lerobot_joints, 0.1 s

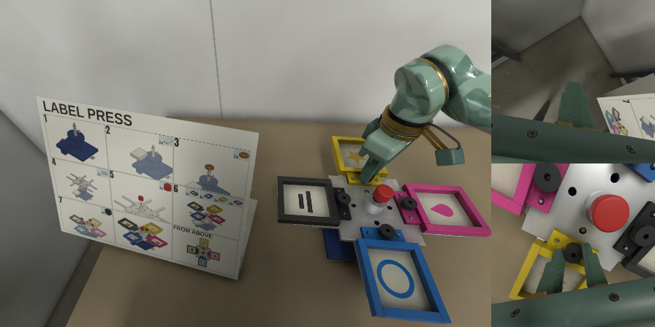R joints 86 50 -74 109 -139 122 154, 477 -238 123, 0 -1 -100, -66 75 0, 24. L joints -42 61 74 139 114 -129 -73, 301 519 188, 30 30 -90, 71 -70 1, 0. Torso joints 281. Base. Head 4 49. Camera 166 5 493, 65 4 -76, 7 -100 0
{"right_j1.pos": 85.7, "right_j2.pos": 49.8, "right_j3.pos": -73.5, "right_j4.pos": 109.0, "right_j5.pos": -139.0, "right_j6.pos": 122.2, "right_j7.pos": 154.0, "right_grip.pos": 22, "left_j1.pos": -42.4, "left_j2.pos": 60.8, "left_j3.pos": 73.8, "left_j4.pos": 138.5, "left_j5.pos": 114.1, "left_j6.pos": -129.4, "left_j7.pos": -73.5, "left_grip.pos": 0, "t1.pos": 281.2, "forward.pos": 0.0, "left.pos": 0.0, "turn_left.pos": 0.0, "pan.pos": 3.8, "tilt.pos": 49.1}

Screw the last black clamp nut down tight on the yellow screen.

{"right_j1.pos": 85.5, "right_j2.pos": 49.8, "right_j3.pos": -73.3, "right_j4.pos": 109.2, "right_j5.pos": -139.4, "right_j6.pos": 122.0, "right_j7.pos": 155.0, "right_grip.pos": 0, "left_j1.pos": -42.4, "left_j2.pos": 60.9, "left_j3.pos": 73.7, "left_j4.pos": 138.4, "left_j5.pos": 114.0, "left_j6.pos": -129.3, "left_j7.pos": -73.5, "left_grip.pos": 0, "t1.pos": 281.2, "forward.pos": 0.0, "left.pos": 0.0, "turn_left.pos": 0.0, "pan.pos": 3.7, "tilt.pos": 49.1}
